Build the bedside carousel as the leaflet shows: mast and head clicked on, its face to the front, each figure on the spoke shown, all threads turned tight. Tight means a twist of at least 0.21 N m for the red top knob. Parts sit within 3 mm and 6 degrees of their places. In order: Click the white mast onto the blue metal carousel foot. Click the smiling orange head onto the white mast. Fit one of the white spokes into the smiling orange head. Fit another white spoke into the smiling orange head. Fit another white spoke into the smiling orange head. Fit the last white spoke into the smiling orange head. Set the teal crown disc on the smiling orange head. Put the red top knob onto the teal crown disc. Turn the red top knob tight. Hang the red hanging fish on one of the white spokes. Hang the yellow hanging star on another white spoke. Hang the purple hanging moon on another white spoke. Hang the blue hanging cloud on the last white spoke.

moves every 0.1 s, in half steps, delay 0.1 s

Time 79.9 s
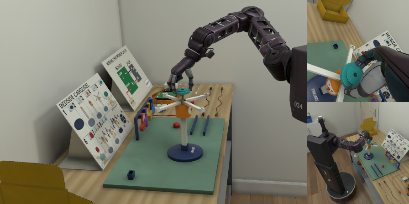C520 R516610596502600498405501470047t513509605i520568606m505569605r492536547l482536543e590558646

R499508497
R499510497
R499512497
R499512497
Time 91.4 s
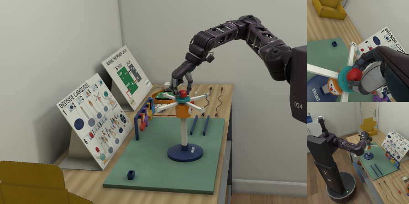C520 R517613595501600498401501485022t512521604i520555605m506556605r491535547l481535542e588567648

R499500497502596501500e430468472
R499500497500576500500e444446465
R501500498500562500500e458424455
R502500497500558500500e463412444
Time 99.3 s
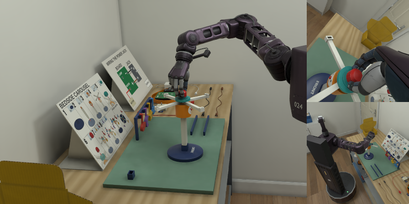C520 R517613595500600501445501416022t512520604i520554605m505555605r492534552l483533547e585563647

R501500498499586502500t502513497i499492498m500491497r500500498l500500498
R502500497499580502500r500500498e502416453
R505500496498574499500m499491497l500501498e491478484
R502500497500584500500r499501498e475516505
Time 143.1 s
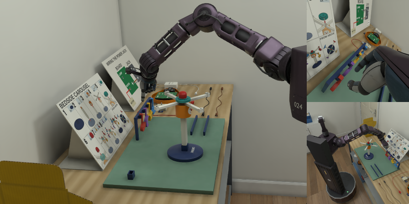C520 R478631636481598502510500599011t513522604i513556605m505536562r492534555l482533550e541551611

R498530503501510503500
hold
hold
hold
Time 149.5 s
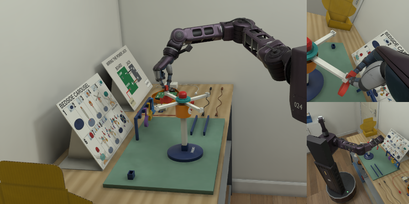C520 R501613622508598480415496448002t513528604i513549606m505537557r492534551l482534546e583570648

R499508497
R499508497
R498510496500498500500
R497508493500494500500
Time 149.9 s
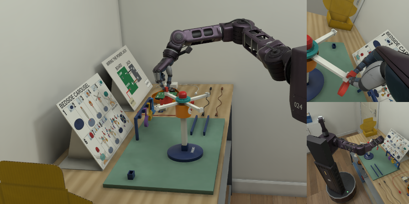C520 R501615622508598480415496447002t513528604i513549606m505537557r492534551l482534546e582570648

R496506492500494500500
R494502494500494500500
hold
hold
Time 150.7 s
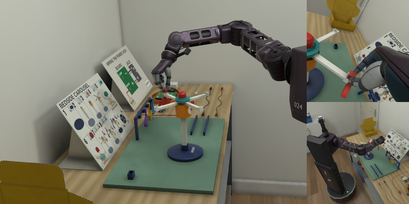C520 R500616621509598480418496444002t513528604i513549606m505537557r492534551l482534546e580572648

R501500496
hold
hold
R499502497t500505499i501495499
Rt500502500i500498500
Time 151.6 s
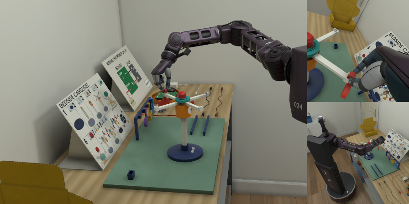C520 R500616621509598480418496444005t513526604i513550606m505537557r492534551l482534546e580572648

R501500498t500494500i500508499
Rl500500501
Rt500499500m500500502r500499503l501499503
hold
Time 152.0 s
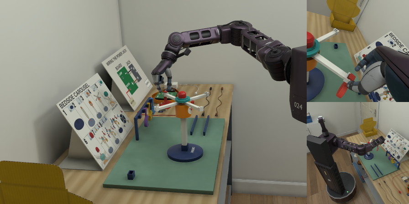C520 R500617621509598480418496444015t513520604i513559605m506537559r492534552l482534547e580572648

R498488499m500500502l500500501
R498472503m500500502l500500501
R498464503
R499462502
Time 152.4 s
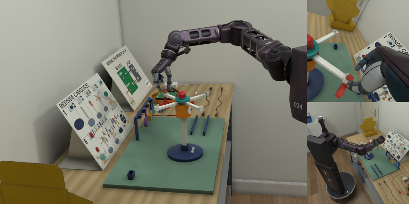C520 R500614621509598480418496444016t513519604i513559605m506537561r492533555l482533549e580572648

R499472497
hold
hold
hold
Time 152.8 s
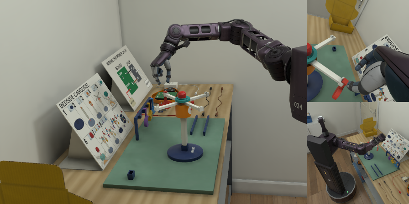C520 R499609622509598480417496444016t513519604i513559605m506537562r492533555l482533550e580571647

B499499500
B494493500
B486484499
B477474498
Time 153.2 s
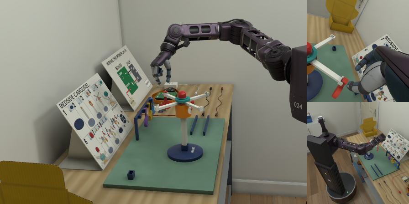C520 R500608622509598481417496444016t513519604i513559605m506537562r492533555l482533550e580571649

B470465498
B464458498
B460454497
B458453497
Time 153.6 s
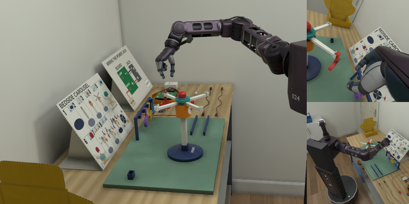C520 R505609645509598480417496444016t513519604i513559605m506537562r492533555l482533550e584571667

B459454497
R502498497 B462456497
B467461498
B473469498
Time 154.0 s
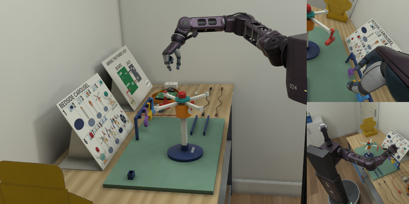C520 R512609673508598480417496445016t513519604i513559605m506537562r492533555l482533550e592571693

B480478499
B489487499
hold
hold
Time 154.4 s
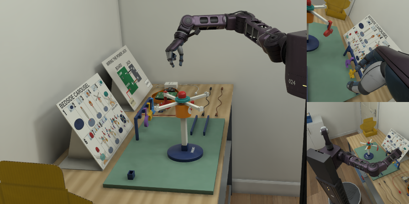C520 R515609684508598480416496445016t513519604i513559605m506537562r492533555l482533550e596571707

hold
hold
hold
hold
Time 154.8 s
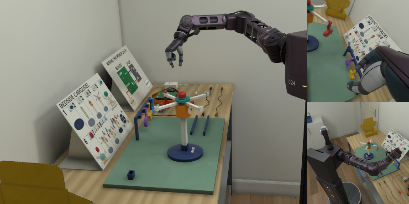C520 R515609683508598480416496445016t513519604i513559605m506537562r492533555l482533550e596571707

hold
hold
R480510487507490504500
R459522472515480510500
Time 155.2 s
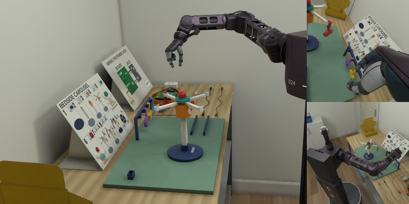C520 R515609683508598480416496445016t513519604i513559605m506537562r492533555l482533550e596571707

R440538460525464520500
R431550451533450530500
R434558451535442538500
R441564455531440543500
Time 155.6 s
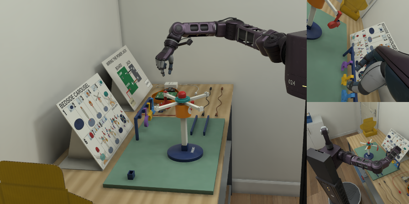C520 R501618676495600500437497422016t513519604i513559605m506537562r492533555l482533550e583577704

R447576467528440545500
R451582477521446543500
R459574489513462531500
R472558498508480517500
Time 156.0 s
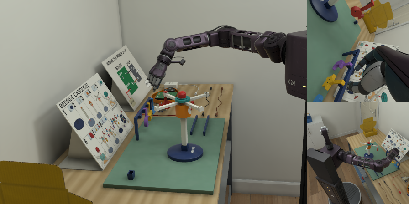C520 R490631670467594510470499405016t513519604i513559605m506537562r492533555l482533550e574585700

R487532501
hold
hold
hold
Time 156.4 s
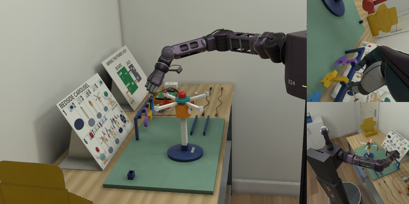C520 R486639671459591509479500402016t513519604i513559605m506537562r492533555l482533550e571588698

hold
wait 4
R493518500
R482538502t500505500i500497500
R480544501
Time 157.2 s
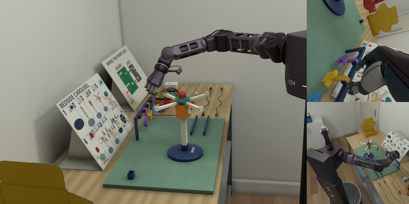C520 R486640671459591509478500402016t513519604i513559605m506537562r492533555l482533550e571588698

R483536500t500505500i500496500
R493520500t500504500i500497500
R498506499t500504500i500496500
Rt500504500
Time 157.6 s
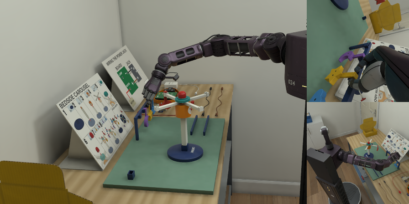C520 R482648671459591509478500402008t513526605i513555605m506537562r492533555l482533550e567593694

Rt500504500i500496500
Rt500505500i499500500
Rt500503499i500498499
Rt500504499i501496499m500500498r500501498l500500498
Rm500500497r500500498
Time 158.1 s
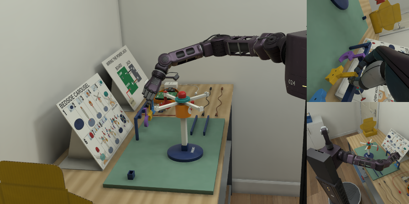C520 R482648672459591509478500402003t513529605i513553605m506537562r492533555l482533550e567593694

Rt499504498i500495499r500500498l500500498
Ri500496499m500500498r500500498l500500498
Rm500500498
R501488498t500504499
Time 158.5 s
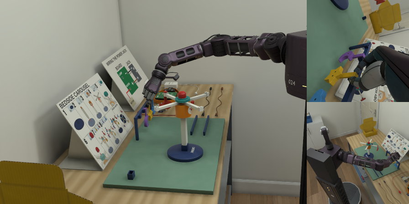C520 R482648671459591509478500402002t513530604i513552605m506537559r492534552l482533547e567593694

R501470498
R513456499499498502500
R533454498500494500500
R554456495500490500500
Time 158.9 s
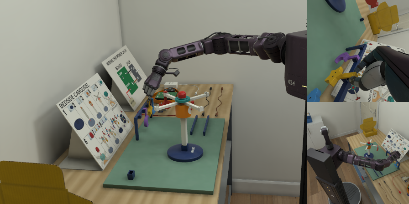C520 R483642671458591509479500402002t513530604i513551605m506537557r492534552l482533547e568591696

R574456490500486500500
R593454483500480500500
R610450473498474499500r499501499
R615448462498472499500t501505499i501495499l500501499
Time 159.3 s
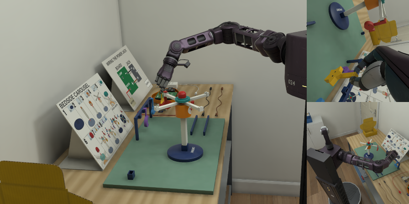C520 R497634669457590505488500401002t513530604i513551605m506537557r492534552l482533547e580581702

R616448450498468499500m500500499r500501499
R612452441499466497500t501506498i501494498m500500498r500501498l500501498
R605454431499464497500i501493498
R597456421498464499500t500507498m500500498
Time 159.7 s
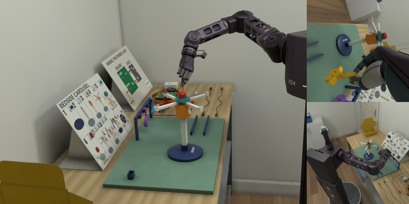C520 R520623659457590496510500400001t513530604i513551605m506537556r492535550l482534546e595570707

R589456408498464499500r500500499
R578460398499466497500
R568464389499468497500
R552470383498470499500
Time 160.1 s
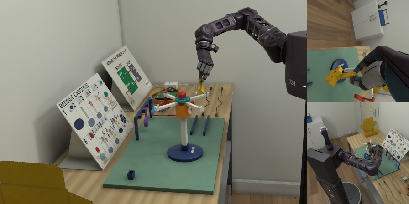C520 R541613638460591485536501407001t513530604i513551605m506537555r492535549l482535544e598567707

R535478384498476499500
R515488399498482499500
R497500426498488499500
R485510451t501505498i500495498
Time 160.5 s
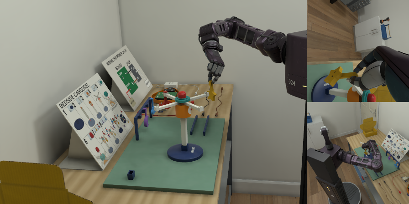C520 R546610617464591479550500414001t513530604i513551605m506537555r492535549l482535544e581576703

R480516469t501503499i500496499m500500501
R485514483r500500501l501500501
R493506493m500500502l501499501
Rr500500502
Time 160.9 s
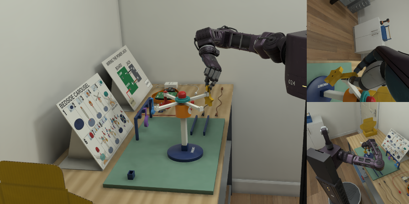C520 R543613612464591478551500414002t513530604i513551605m506537555r492535549l482534545e571585698

hold
hold
hold
R501500498497498501500
R501502498496496499500
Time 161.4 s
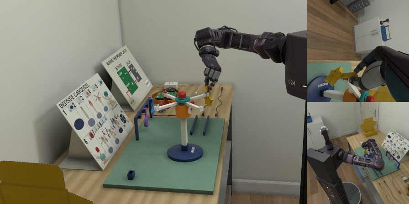C520 R542612612464591478551500414002t513530604i513551605m506537557r492535551l482534546e571585698

R500502500495496497500
R501504498495498497500
R499506497
R501508498
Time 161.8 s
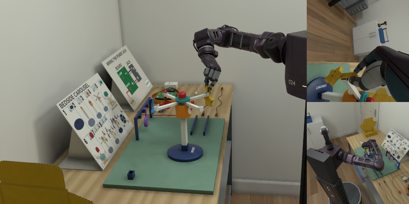C520 R542613612466590474553496416002t513530604i513551605m506537557r492535551l482534546e573584699

R501508498
R501510498
R500510500500498500500
R500508500500496500500
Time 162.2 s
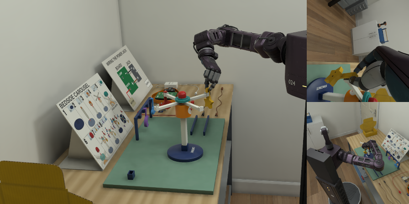C520 R542615612466590474553496416002t513530604i513551605m506537557r492535551l482534546e573584699

R499504502500496500500
R497502501500496500500
hold
hold
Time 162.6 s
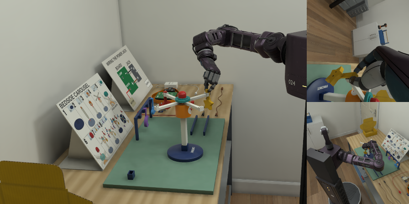C520 R542616612467590473555495417002t513530604i513551605m506537557r492535551l482534546e573584699

hold
R501500498t500502500i500498500
R501502498t501500500i500499500
Rt500498500i500502500
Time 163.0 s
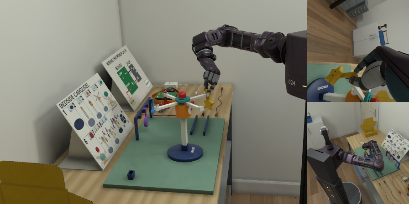C520 R542616612467590472556495417002t513530604i513552605m506537557r492535551l482534546e573584699

Rt500496500i500504500
Rt500491500i500508500m500500501r500500501l500500501
Rt500492500i500506500m500499503r500500502
Rl500500501
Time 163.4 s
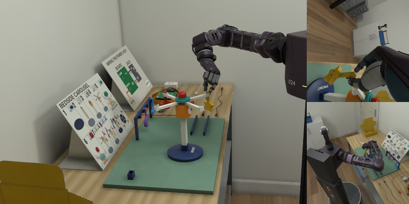C520 R542616612467590472556495417009t513525604i513556606m506537557r492535551l482534546e573584699

Rm499500504r500500502l500500501
R504490501l500500501
R510474507r500500502l500500501
R507464514m500500501l500500501
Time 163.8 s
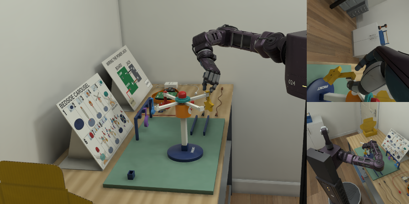C520 R542616613467590472556495417015t513520604i513560606m505537561r492535553l482534547e573583699

R494466523500504500500r500499501l500500501
R469476535502512501500l500500501
R442488550503520499500r500499501l500500501
R421500560503526499500
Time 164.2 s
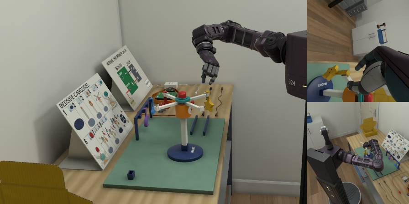C520 R540609618466590474553496415015t513520604i513560606m505536562r492534555l482534549e577579701

R408510566502534501500
R400520566502540501500l501499501
R400526563503542502500
R401534561503544502500
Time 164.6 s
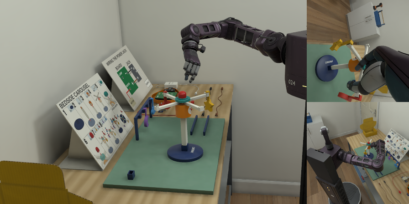C520 R522611632461591483532496405015t513520604i513560606m505536562r492534555l482533549e580577702

R400540558503544502500
R403548555504542501500
R403558551504542501500t499500500
R412566542503536502500
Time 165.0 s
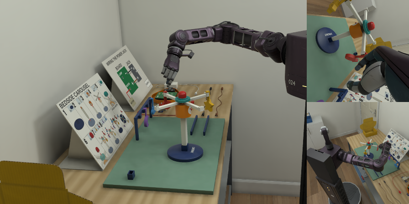C520 R502619645458591497503498400015t513520604i513560606m505536562r492534556l482533550e575582700

R423574532503530502500
R439572522502522501500
R461560512502514501500
R479540503
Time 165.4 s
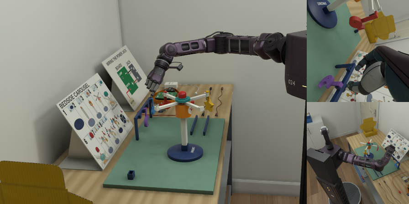C520 R486634654459591507481499402015t512520604i513560606m505536562r492534556l482533550e568592695

R494518498
hold
hold
hold
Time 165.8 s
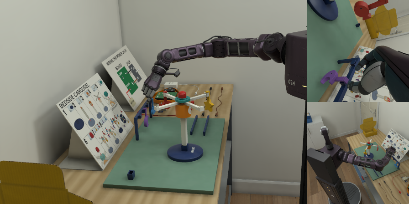C520 R483639655459591509479500402015t512520604i513560606m505536562r492534556l482533550e566595694

R494514498
R486528500
R484532502
R487528501t500504500i499494500
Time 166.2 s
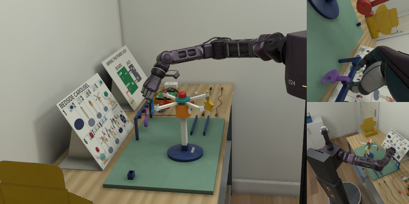C520 R481642655459591509479500402015t512520604i513560606m505536562r492534556l482533550e565597692

R490524501
R491522499t500504500i500494500
R496512499t500504500i501493500
Ri501493500
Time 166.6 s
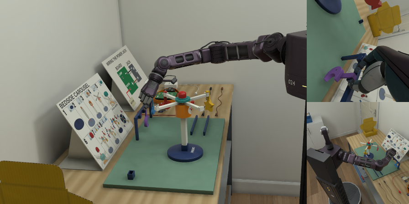C520 R479647655459591509479500402009t512524604i513554606m505536562r492534556l482533550e563601690

Rt500504500i500499499
Rt500504500i500500499
Rt500504500
Rt500501500i500499500
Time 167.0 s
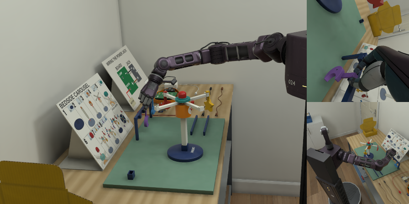C520 R479648655459591509479500402004t513528604i513552605m505537562r492534556l482533550e563601690

R501500498t500503499i501493498m500500499r500500499l500500499
Rm500500497r500500498l500500498
Rt500503499r500500497
Rt500504499m500500497l500500498
Rr500500498l500501498
